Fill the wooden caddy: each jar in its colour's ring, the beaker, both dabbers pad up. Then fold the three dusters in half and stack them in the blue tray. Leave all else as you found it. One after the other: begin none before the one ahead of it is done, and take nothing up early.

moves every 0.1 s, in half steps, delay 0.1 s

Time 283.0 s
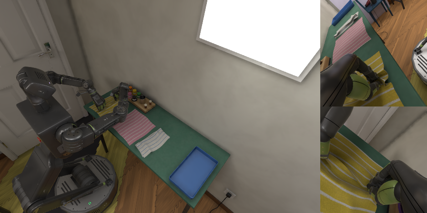C546 R416768526501600500426500567000t518547622i522553627m505549623r487547622l472549610e444713438 L387768495501600500426501567000t518458622i522446627m508451625r487452622l472451609e297713523

R505508493t502524487i497477490m499495498 L493508495t501473486i497524489m497509495
R506502496t503519490i498479491m499498500 L493502495t501476489i497522491m497508496
R504494495t502516492i498480492 L494494498t500479490i498521491
R504486495t502516493i498481492m500499500 L496486498t500480492i497519492
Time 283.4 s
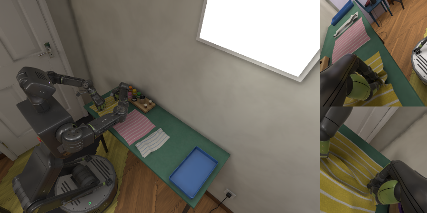C546 R416767525501600499426502567000t515548621i519554627m504547622r487547622l472549610e444712437 L387767495500600500426500567000t517459623i521447626m505451625r487453622l472451609e297713523

R502480496t503515493 L499480497t500481492m500507497
R499474497t503515493i502481493 L500476496t500482493i498518493m500506497
R500472496t503516493i503482493 L500472496m500506497
R500468496t503515493i503483494 L499470497i495517493
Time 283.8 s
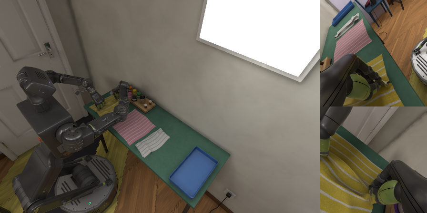C546 R416763525501600499426502567000t514546622i516554626m504546622r487547622l472549610e445710437 L386763494500600500426500567000t517460623i522447626m504452625r487453622l472451609e297712523

R499474497t503515494 L501474498t501482493
R499486497
Rm500501501
Ri504485494m500501500r500504500l501503500 Lt501483493
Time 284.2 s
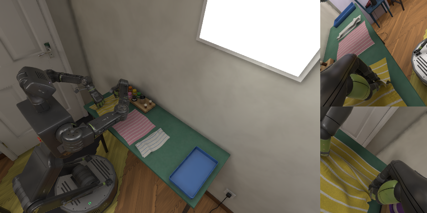C546 R416760525501600499426502567000t515546622i516554626m504546623r487547622l472549610e446709437 L387760495500600500426500567000t516459623i521447626m504452625r487453622l472451609e297710523

Rt502507496i504489496m500502501 Li499517493
Rt500498500i503494498m500504502
Rt499494501i499497499m499505502r500503500l499503500
Rt499485502i500507501m499510502r500509501l499508501 Li492513494
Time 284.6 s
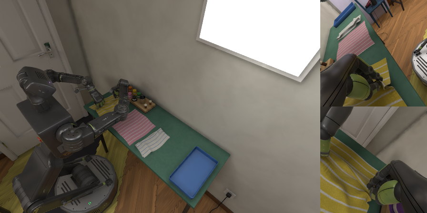C546 R416760525501600499426502567000t516545622i522554626m504549624r487551622l473553610e446709437 L387760495500600500426500567000t517460623i528450626m504452625r487453622l472451609e297711523

Rt499473502i500519501m499521503r500520501l498523501 Li492512495
Rt499470501i500526500m500528501r500522500l500526500 Li493514494
Rt500479500r500521499l501517499
Rt500490500i499511498l502510498
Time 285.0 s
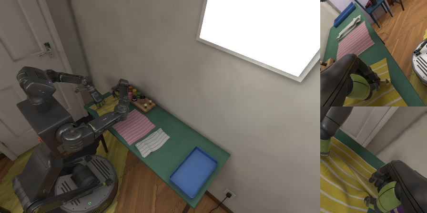C546 R416760525501600499426502567047t514515624i522577627m503577626r487574622l472578610e446709437 L387760495500600500426500567000t515459623i519446626m504452625r487453622l472451609e297711523

hold
hold
Rt500501501i500499500m501500500 Li502518493
Ri500499500
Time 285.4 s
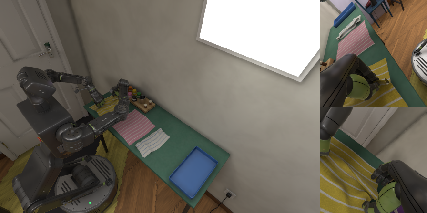C546 R416760525501600499426502567054t515512624i521581626m504580626r487581622l473582609e446709437 L387760495500600500426500567000t516459623i520446627m504452625r487453622l472451609e297711523

Rt500501500
hold
Li493515494
hold
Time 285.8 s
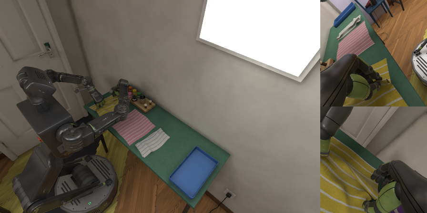C546 R416760525501600499426502567052t515513624i521580626m504580626r487581622l473582609e446709437 L387760495500600500426500567000t516459623i524448626m504452625r487453622l472451609e297711523

hold
Li501517493
hold
hold
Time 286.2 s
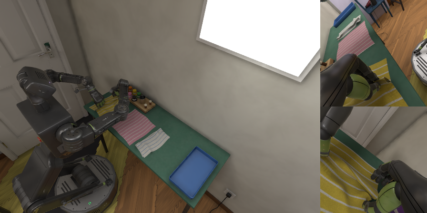C546 R416760525501600499426502567052t515513624i521580626m504580626r487581622l473582609e446709437 L387760495500600500426500567000t518460623i525448626m504453625r487453622l472451609e297711523

hold
Li494515494
R499498497t500501500i500498500m500498500r500495500l500495500
R499502497t501512499i500494499m500496499 Li493514494
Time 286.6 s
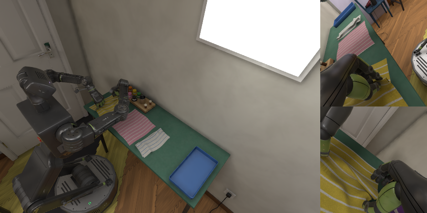C546 R416760525501600499426502567050t515514624i521579626m504579626r487578622l473580609e446709437 L387760495500600500426500567000t517460623i528450625m504453625r487453622l472451609e297711523

R496508498t500505500i500495500m500495500e496496505
R496510498t501514498i500493499m500495499e496496505
R496508498t500498500i500500501m500499500e497498503
R497510497i500501500
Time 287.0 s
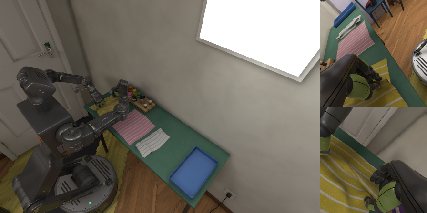C546 R416762525501600499426502567034t515525623i521573625m504574625r487576622l473578609e445708438 L387760495500600500426500567000t516459623i526449626m504453625r487453622l472451609e297711523

R499510497
R499512497 L501496498
R499510497
R499510497
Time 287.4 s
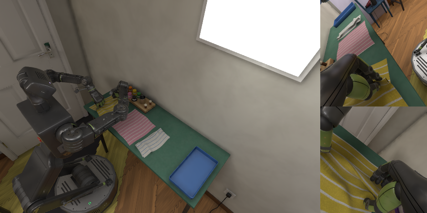C546 R415765525501600499426502567042t515519624i521575625m504575625r487576622l473578609e445710438 L387759495500600500426500567000t516459623i526449626m504453625r487453622l472451609e297711523

R501508498
hold
hold
R500498496l500501500
R500500496
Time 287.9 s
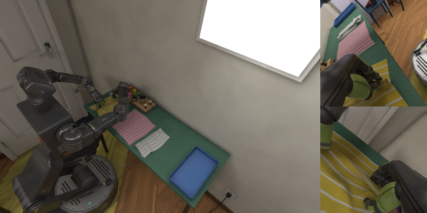C546 R415766526501600499426502567042t515519624i521575625m504575625r487576622l473578609e444710438 L387760495500600500426500567000t516459623i526449626m504453625r487453622l472451609e297711523

R502504496
R501506498
R499506497
R499506497
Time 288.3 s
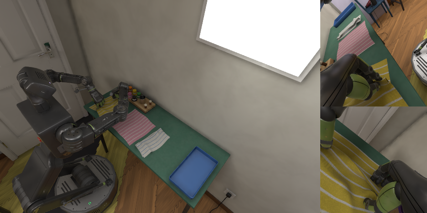C546 R415768525501600499426502567042t515519624i521575625m504575625r487576622l473578609e444711438 L387760495500600500426500567000t516459623i526449626m504453625r487453622l472451609e297711523

R502506496
R502508496i500501500
hold
Rt500499501
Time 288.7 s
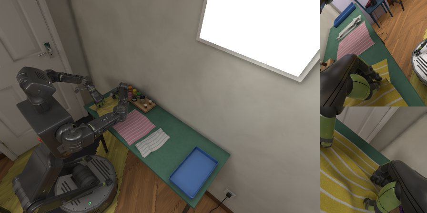C546 R415768526501600500426501567041t515519624i521575625m504575625r487576622l473578609e444712438 L387759495500600500426500567000t516459623i526449626m504452625r487453622l472451609e297711523

Ri500502501m499501501
Rm499502501
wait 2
Rt500505500i500496500m500496500r500495500l500494500
R502508496i500495500m500495500
Rt500506500i500495500r500495500l500494500
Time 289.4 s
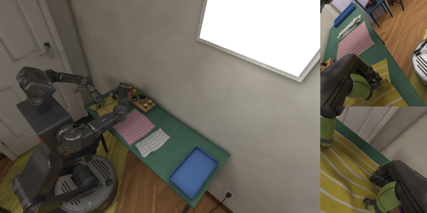C546 R415768526501600499425501567040t515519625i521573626m504573625r487572622l473574609e444712438 L387759495500600500426500567000t516459623i526449626m504452625r487453622l472451609e297711523

Rt500502500i500494500m500495500r500495500l500495500
Rt500502499i500494500m500495500r500495500l500495500
R502506494500500500500i500498499m500495500r500495500l500495500
Rm500495500r500495500l500495500
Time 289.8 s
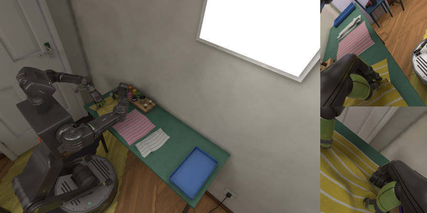C546 R415768526501600500425501567035t515520624i521572626m504567625r487566622l472568609e444712438 L387760495500600500426500567000t516459623i526449626m504452625r487453622l472451609e297711523

Rm500495500r500495500l500495500
Ri500499500m500495500r500495500l500495500
Rt500504500i500499500m500499500r500501500l500501500
R504506495t501519496i500491498m501495498r500502500l500502500
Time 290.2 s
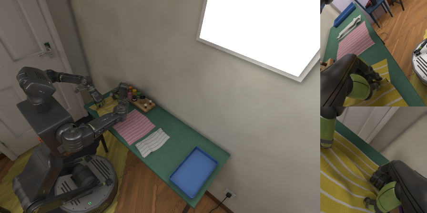C546 R415768526501600500425500567033t515521624i521571625m503565626r487561622l472563609e444712438 L387759495500600500426500567000t516459623i526449626m504452625r487453622l472451609e297711523

Rt503533490i499483496m501490496r500501500
Rt504537485i499481494m501487495l500499500
Rt503525488i499486495m500488496r500496500l500497500
Rt503518491i500487496m500490497r500496500l500495500
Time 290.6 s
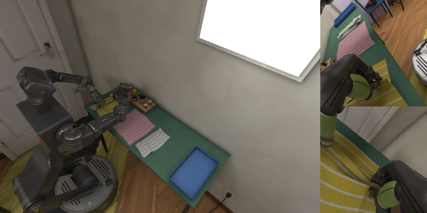C546 R415769526501600500425501567000t516545618i520560623m504559623r487562622l472564609e444712438 L387760495500600500426500567000t516459623i526449626m504452625r487453622l472451609e297711523

Rr500496500
Rt503519490i500485495m501489497r501496500l500496500
Rt503520490i500484495m501489497r501496500l500497500
Rt503521489m501488496l500497500
Rt503522489i499483494m500488496r500496499l500497500
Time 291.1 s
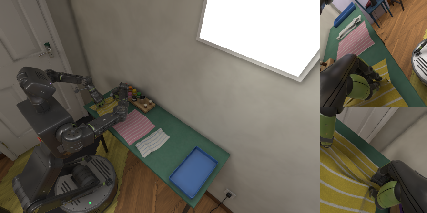C546 R415768526501600500425501567000t517544620i521560624m504557625r488557622l472557609e444712438 L387760495500600500426500567000t516459623i526449626m504452625r487453622l472451609e297711523

Rt502523488i499483493m500487495r500496499
Rt503524488i499482493
Rr500497500l501498500
Rt503525487i499481493m502487495
Rr500497500
Rt503526486i499480492m501486494r500497499l500499500
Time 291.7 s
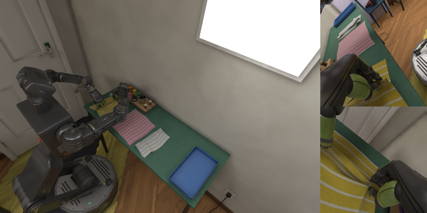C546 R415768526501600500425501567000t518544621i522560625m504556625r487553622l473554609e444712438 L387760495500600500426500567000t516459623i526449626m504452625r487453622l472451609e297711523

Rl500499500
Rm501486494
Ri496480491r500498500l500499500
Rt501527485m502486494l500499500
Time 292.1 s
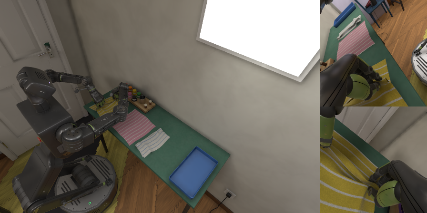C546 R415768526501600500426501567000t519544621i524560625m505555626r487551622l473553609e444712438 L387760495500600500426500567000t516459623i526449626m504452625r487453622l472451609e297711523

Ri496479491
L499498497
Rl500499500
hold
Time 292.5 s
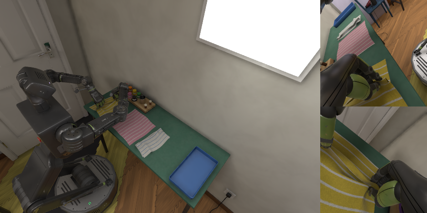C546 R415768526501600500425501567000t518544621i521560625m503554626r487550622l472552609e444712438 L386759495500600500426500567000t516459623i526449626m504452625r487453622l472451609e297711523

Rt502526486 Lt501482493i493515494
R502502494t501522489i499482493m501488495 Lt501481492m501506497
R502496494t501520491i499483494m501489495 Lt502481492i495517493
R504492495t501518492i499484494
R502484496t501518492m502490495r500499500l500499500 L501496498
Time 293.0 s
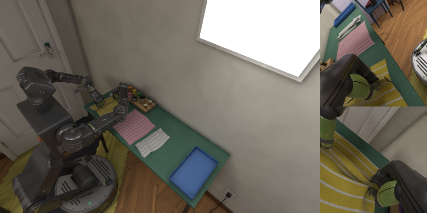C546 R415768525501600499425501567000t517543621i520560626m502554626r487550622l472551609e444711437 L387760495500600500426500567000t518460624i523447626m505452625r487453622l472451609e297711523

R499478497t501517493m502490496 L499494497
R499474497i500485495 L499492497i493515493
R499470497t500516493 L500488496
R499468497r500499500 L502484496t501479491
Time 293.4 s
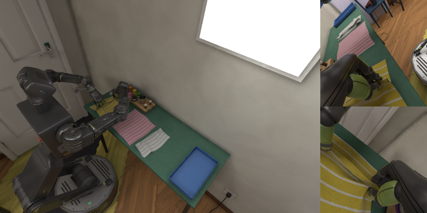C546 R416763525501600499426501567000t517543622i520559626m503554627r487549622l472550609e445709437 L387759495500600500426500567000t516460624i523449626m505453625r487453622l472451609e297710523

R499464497m502490495l500499500 L501478498i498517493
R501462498 L501470498
R501460498 L499464497
R499460497 L499462497
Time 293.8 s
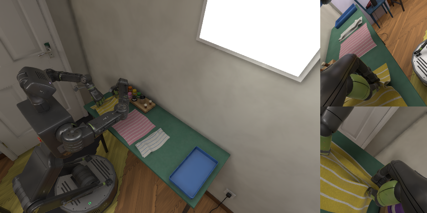C546 R416756525501600499426501567000t518543622i520559626m504553627r487548622l472550609e446705437 L387753495500600500426500567000t515461624i520448626m505453625r487453622l472451609e297708524

R500460496t500516493 L501462498
R500462496e503478499 L502462496
R501464498e499478502 L502464496
R501470498e498480506 L499466497
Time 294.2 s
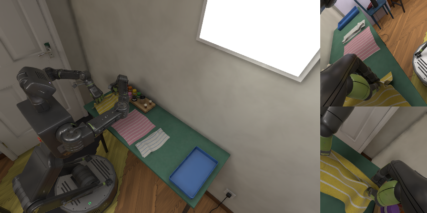C546 R415748525501600499426501567000t518543622i520559626m505553627r487548622l472549609e447701438 L387746495500600500426500567000t515461624i520448626m505453625r487453622l472451609e298705524

R499474497 L499470497
R500478496 L499476497
R500480496 L502482496
R501486498 L502488496
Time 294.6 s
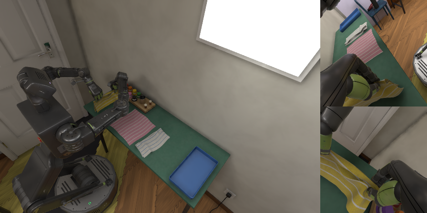C546 R415743525501600499426502567000t518543622i520559626m505553627r487548622l472549609e447698438 L386740495500600500426500567000t515461624i520448626m505453625r487453622l472451609e298704525

R501492498
hold
hold
hold
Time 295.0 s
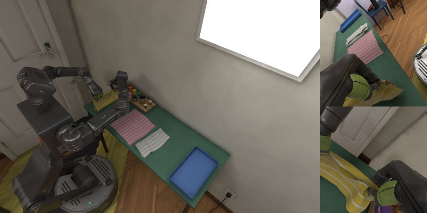C546 R415742526501600499426501567000t518543622i520559626m505553627r487548622l472549609e447698438 L387739495500600500426500567000t515461624i520448626m505453625r487453622l472451609e298704525

hold
hold
hold
hold
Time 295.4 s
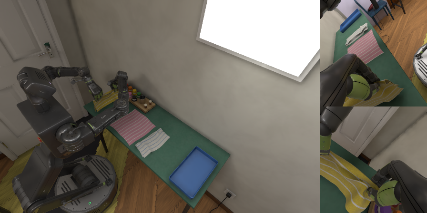C546 R415742525501600499426501567000t518543622i520559626m505553627r487548622l472549609e447698438 L387739495500600500426500567000t515461624i520448626m505453625r487453622l472451609e298704525

hold
hold
hold
hold
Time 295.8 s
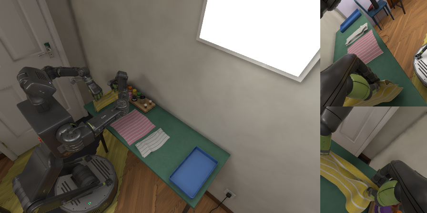C546 R416742525501600499426501567000t518543622i520559626m505553627r487548622l472549609e447698438 L387739495500600500426500567000t515461624i520448626m505453625r487453622l472451609e298704525

hold
hold
hold
hold
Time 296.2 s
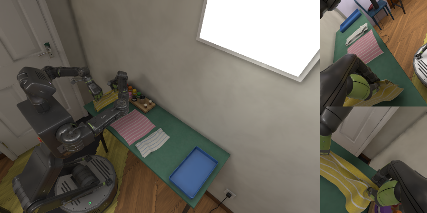C546 R416742525501600499426501567000t518543622i520559626m505553627r487548622l472549609e447698438 L387739495500600500426500567000t515461624i520448626m505453625r487453622l472451609e298704525

hold
hold
hold
hold
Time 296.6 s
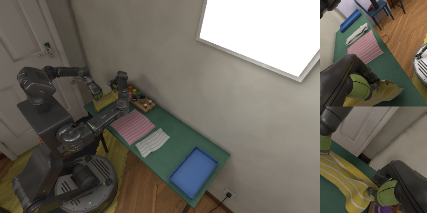C546 R416742525501600499426501567000t518543622i520559626m505553627r487548622l472549609e447698438 L387739495500600500426500567000t515461624i520448626m505453625r487453622l472451609e298704525

hold
hold
hold
hold
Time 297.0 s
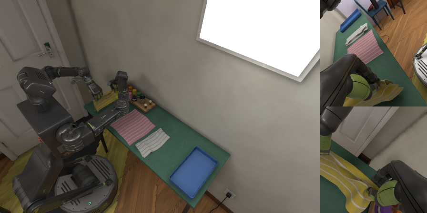C546 R415742525501600499426501567000t518543622i520559626m505553627r487548622l472549609e447698438 L387739495500600500426500567000t515461624i520448626m505453625r487453622l472451609e298704525

hold
hold
hold
hold
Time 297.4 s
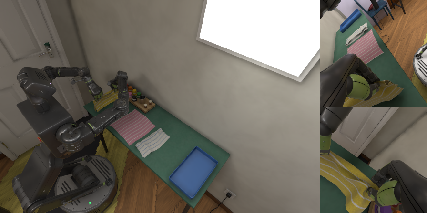C546 R415742525501600499426501567000t518543622i520559626m505553627r487548622l472549609e447698438 L387739495500600500426500567000t515461624i520448626m505453625r487453622l472451609e298704525

hold
hold
hold
hold
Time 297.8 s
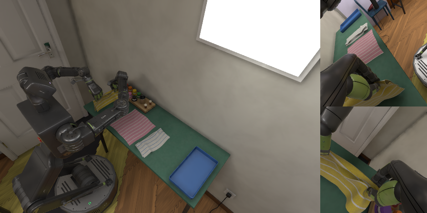C546 R415742525501600499426501567000t518543622i520559626m505553627r487548622l472549609e447698438 L387739495500600500426500567000t515461624i520448626m505453625r487453622l472451609e298704525

hold
hold
hold
hold
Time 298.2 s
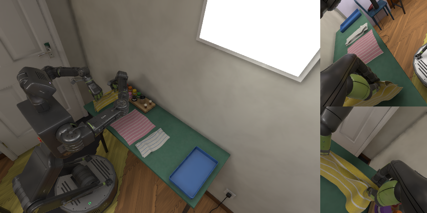C546 R415742525501600499426501567000t518543622i520559626m505553627r487548622l472549609e447698438 L387739495500600500426500567000t515461624i520448626m505453625r487453622l472451609e298704525

hold
hold
hold
hold
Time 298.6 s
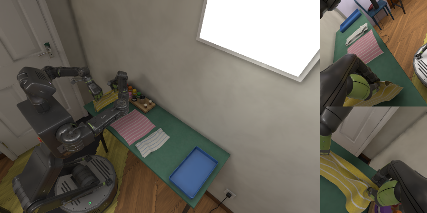C546 R415742525501600499426501567000t518543622i520559626m505553627r487548622l472549609e447698438 L387739495500600500426500567000t515461624i520448626m505453625r487453622l472451609e298704525

hold
hold
hold
hold
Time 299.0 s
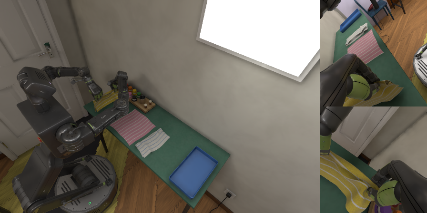C546 R415742525501600499426501567000t518543622i520559626m505553627r487548622l472549609e447698438 L387739495500600500426500567000t515461624i520448626m505453625r487453622l472451609e298704525

hold
hold
hold
hold
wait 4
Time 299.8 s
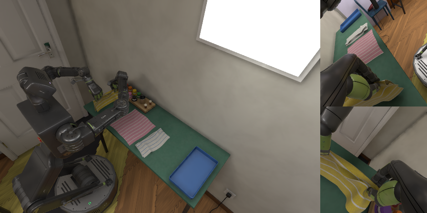C546 R415742525501600499426501567000t518543622i520559626m505553627r487548622l472549609e447698438 L387739495500600500426500567000t515461624i520448626m505453625r487453622l472451609e298704525

hold
hold
hold
hold
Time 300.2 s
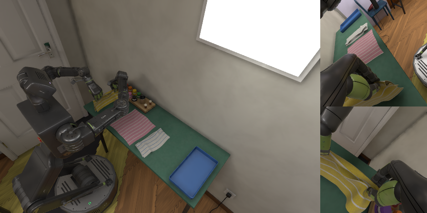C546 R415742525501600499426501567000t518543622i520559626m505553627r487548622l472549609e447698438 L387739495500600500426500567000t515461624i520448626m505453625r487453622l472451609e298704525

hold
hold
hold
hold
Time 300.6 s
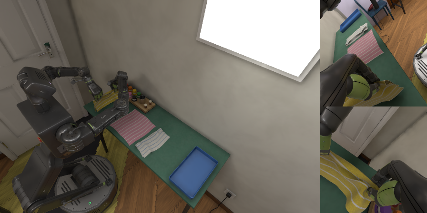C546 R415742525501600499426501567000t518543622i520559626m505553627r487548622l472549609e447698438 L387739495500600500426500567000t515461624i520448626m505453625r487453622l472451609e298704525

hold
hold
hold
hold
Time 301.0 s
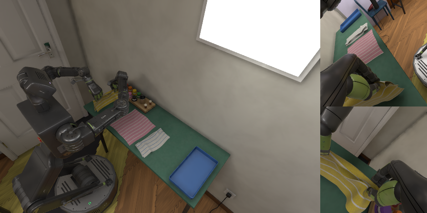C546 R415742525501600499426501567000t518543622i520559626m505553627r487548622l472549609e447698438 L387739495500600500426500567000t515461624i520448626m505453625r487453622l472451609e298704525

hold
hold
hold
hold
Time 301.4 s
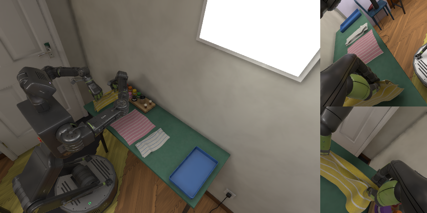C546 R415742525501600499426501567000t518543622i520559626m505553627r487548622l472549609e447698438 L387739495500600500426500567000t515461624i520448626m505453625r487453622l472451609e298704525

hold
hold
hold
hold
